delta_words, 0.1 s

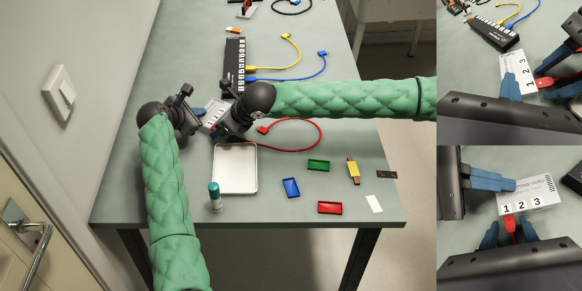R -69 760 781, -53 77 36, 56 0 83, 44. L -118 737 831, 46 55 69, 56 42 -71, 0. Camera 1580, -7 73 68, 100 9 0

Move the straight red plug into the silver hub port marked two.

R left 1 away 1 tipaway 0 L right 1 down 13 near 1 tipnear 1
